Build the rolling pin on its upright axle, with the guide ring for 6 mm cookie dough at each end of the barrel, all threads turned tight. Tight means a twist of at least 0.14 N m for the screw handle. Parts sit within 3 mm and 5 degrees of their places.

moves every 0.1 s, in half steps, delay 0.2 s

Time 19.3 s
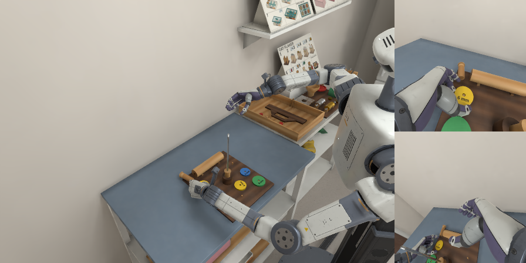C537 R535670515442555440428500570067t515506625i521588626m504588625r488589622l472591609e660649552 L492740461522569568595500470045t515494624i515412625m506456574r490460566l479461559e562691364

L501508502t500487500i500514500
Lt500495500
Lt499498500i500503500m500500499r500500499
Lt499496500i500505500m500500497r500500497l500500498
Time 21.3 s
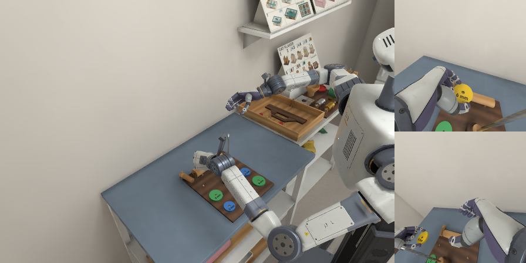C537 R535670515442555440428500570067t515506625i521588626m504588625r488589622l472591609e660649552 L501692464520570569596500472034t515488624i515421625m506456567r490458559l479460554e555682355

L552394513500498500500
L559400514e477468517
L563420515500498500500e481474518
L563456515500498500500e491488516
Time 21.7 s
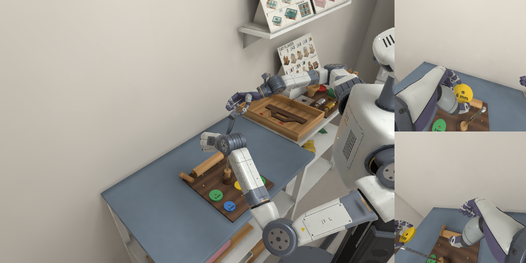C537 R535670515442555440428500570067t515506625i521588626m504588625r488589622l472591609e660649552 L510670466519570569596500473034t515488624i515421625m506456567r490458559l479460554e550676358

L549490512
L529512508
L511522502499500498500
L504520500
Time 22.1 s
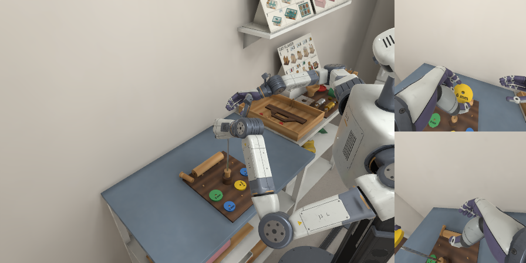C537 R535670515442555440428500570067t515506625i521588626m504588625r488589622l472591609e660649552 L521661468518570570597501474034t515488624i515421625m506456567r490458559l479460554e549675360

L500512500
hold
hold
hold
